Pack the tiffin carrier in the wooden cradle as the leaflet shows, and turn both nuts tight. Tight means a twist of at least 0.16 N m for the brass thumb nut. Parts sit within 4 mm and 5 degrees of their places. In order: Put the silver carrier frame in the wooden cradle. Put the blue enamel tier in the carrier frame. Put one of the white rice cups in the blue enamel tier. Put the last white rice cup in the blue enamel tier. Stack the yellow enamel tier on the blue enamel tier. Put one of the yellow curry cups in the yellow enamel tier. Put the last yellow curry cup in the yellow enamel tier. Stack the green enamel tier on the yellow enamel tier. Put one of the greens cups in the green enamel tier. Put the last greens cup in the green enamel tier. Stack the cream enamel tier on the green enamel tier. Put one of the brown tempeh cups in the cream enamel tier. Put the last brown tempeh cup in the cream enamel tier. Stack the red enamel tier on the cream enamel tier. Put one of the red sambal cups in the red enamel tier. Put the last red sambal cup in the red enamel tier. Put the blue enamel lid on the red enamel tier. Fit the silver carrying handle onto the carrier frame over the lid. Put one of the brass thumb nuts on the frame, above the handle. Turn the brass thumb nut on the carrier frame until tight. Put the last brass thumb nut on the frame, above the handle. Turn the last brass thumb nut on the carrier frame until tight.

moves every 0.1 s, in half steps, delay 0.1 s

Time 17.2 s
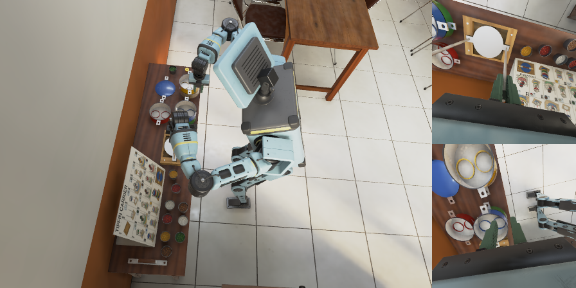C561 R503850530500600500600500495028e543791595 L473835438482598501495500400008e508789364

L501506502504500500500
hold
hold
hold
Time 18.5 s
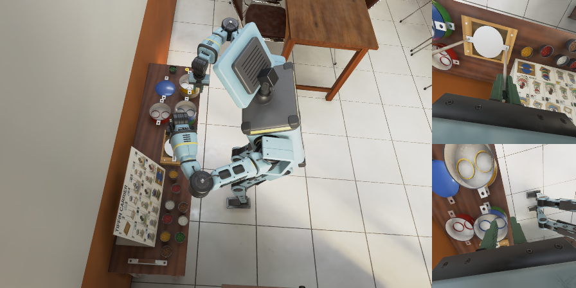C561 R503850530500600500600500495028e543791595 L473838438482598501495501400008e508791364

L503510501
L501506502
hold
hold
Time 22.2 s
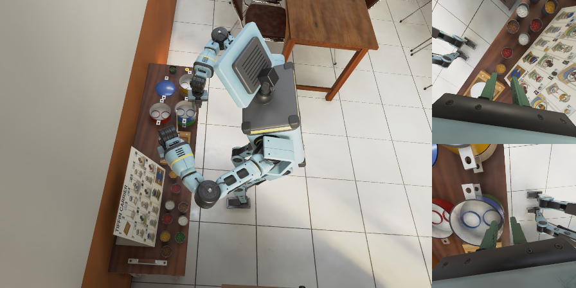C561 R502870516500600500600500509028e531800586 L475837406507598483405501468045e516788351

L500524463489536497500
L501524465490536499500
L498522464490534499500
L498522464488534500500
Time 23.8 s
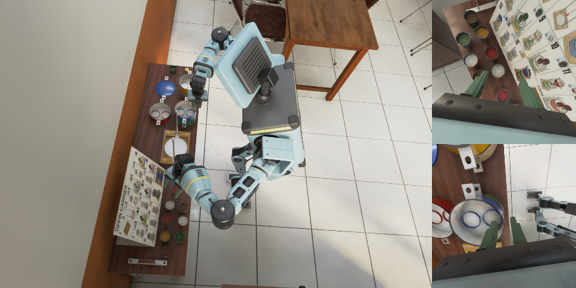C561 R502870516500600500600500509028e531800586 L473857377467587464427500568067e533794333

L496510489493534508500
L496520484493532508500
L497538474493530508500
L497542474495526507500
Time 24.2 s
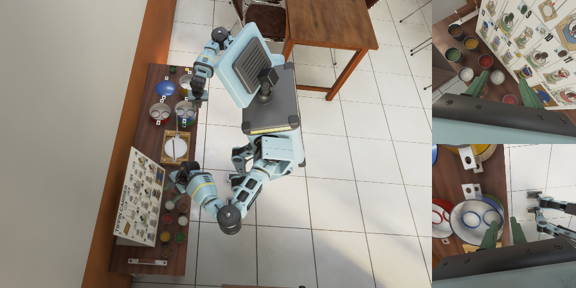C561 R502870516500600500600500509028e531800586 L472862373453583469446501584067e541797328

L498530485498520504500
L500514496499512503500
hold
hold
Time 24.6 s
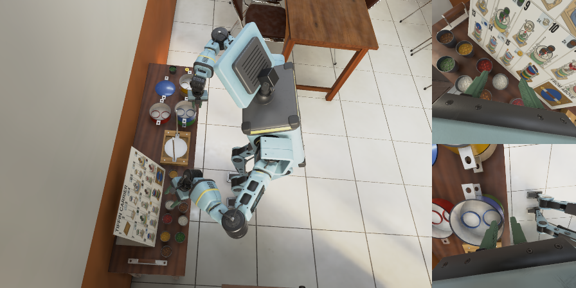C561 R502870516500600500600500509028e531800586 L472866371448581473454501589067e544798326

L500500500
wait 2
R497514495
R494528490
R496540493
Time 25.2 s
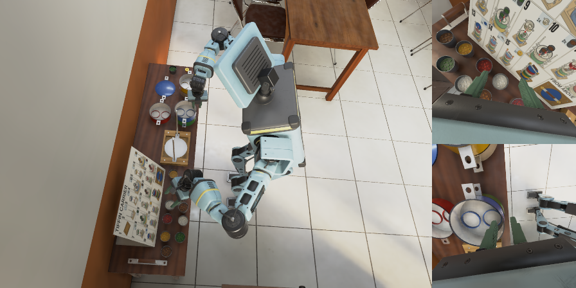C561 R501873515500600500600500509028e530801585 L472866371448581473454500589067e544798326

R498542497e493514492
R500536500 Le497492502
R498524501
R500514500
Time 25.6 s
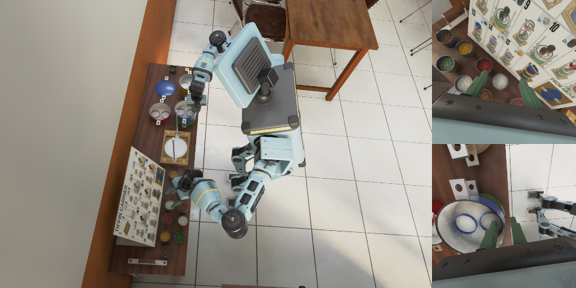C561 R501880514500600500600500509028e529804583 L472866371448581473454500589067e544797326

hold
hold
hold
R498500501500500500472
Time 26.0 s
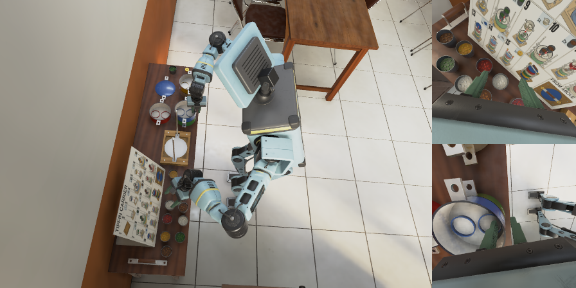C561 R501881514500600500600500509028e529804583 L472866371448581473454500589067e544797326

hold
R500500500
hold
R500492500
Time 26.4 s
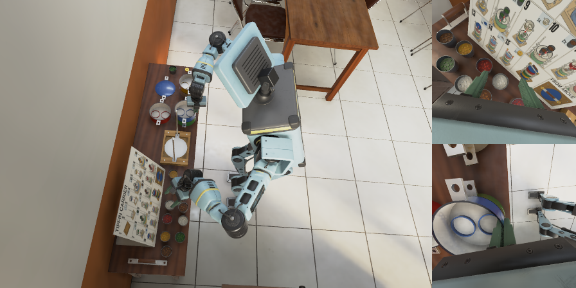C561 R501881514500600500600500509003e529804583 L472866371448581473454500589067e544797326

R500478500
R500460500
R500448500
R500432500
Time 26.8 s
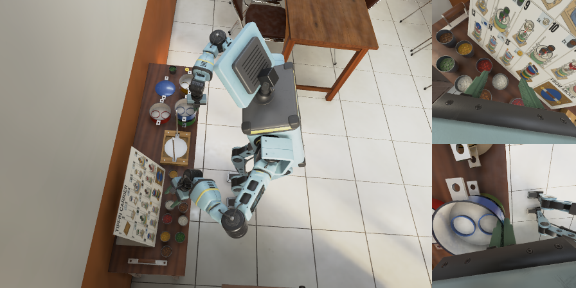C561 R501873514500600500600500509003e529801584 L472866371448581473454500589067e544797326

R501414502
R501402502
R500398500e504448502 L500500500
R499398498e502446499
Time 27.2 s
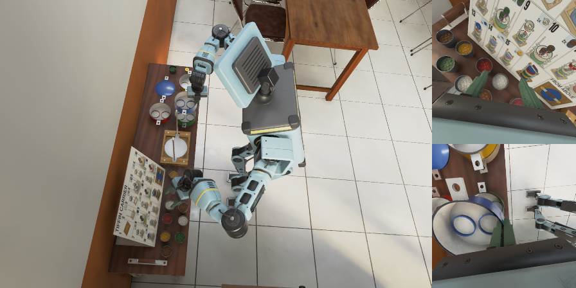C561 R501853514500600499600500509003e530792586 L472866371448581473454500589067e544797326

R498398497e501452497
R498402488e495452487
R492404474
R484414456503500501500
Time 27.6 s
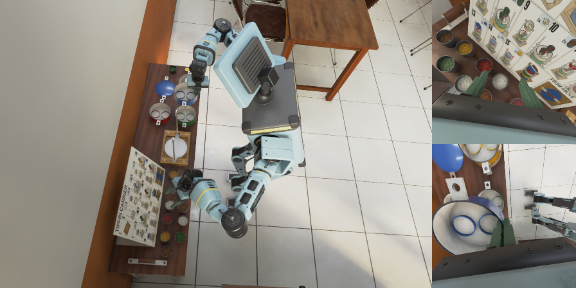C561 R500831512500600499600500509003e529781583 L472866371448581473454500589067e544796326

R481432437
R474442423
R471458413e455466420
R470472407e456474415
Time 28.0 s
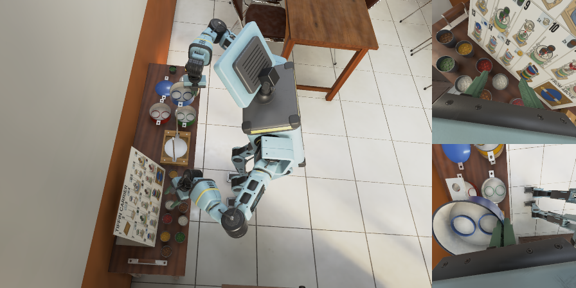C561 R495818496501600501600499509003e519773567 L472867371448581473454500589067e544797326

R469480405e460482413
R469482405e468482408
R469480405e474480406
R471484408
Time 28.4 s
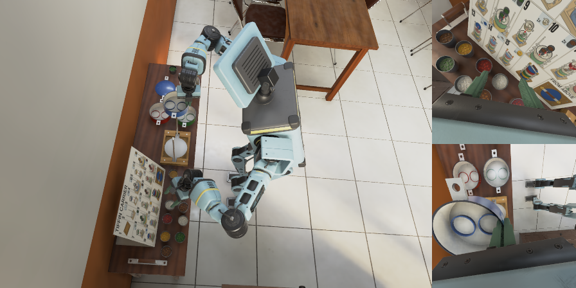C561 R488815475501600501600499509003e512769547 L472867371449581473454501589067e544798326

R473488412
R479504431
R486518460
R493520483
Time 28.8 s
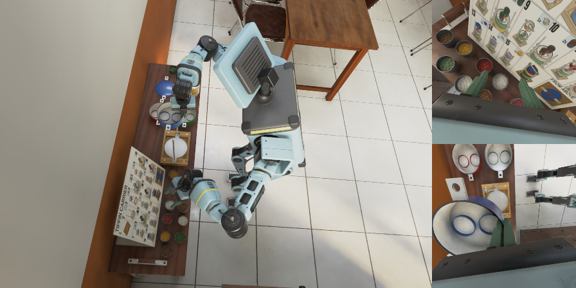C561 R484815460501600501600499509003e509770532 L472867371448581473454500589067e544797326

R498510497
hold
hold
hold
hold
